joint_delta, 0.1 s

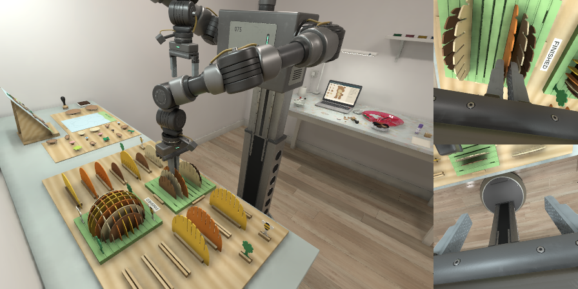R joints 120 19 -95 133 -74 24 -154, 368 -118 405, 0 0 -100, 0 -100 0, 110. L joints 83 -5 -114 71 -66 1 76, 522 2 112, 0 0 -100, 100 -1 0, 8. Torso joints 916. Base. Camera 913 555 613, -65 -58 -50, -69 72 5

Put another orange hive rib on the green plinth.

R500500500500500500501500 L521507516525481506514501 B500500500
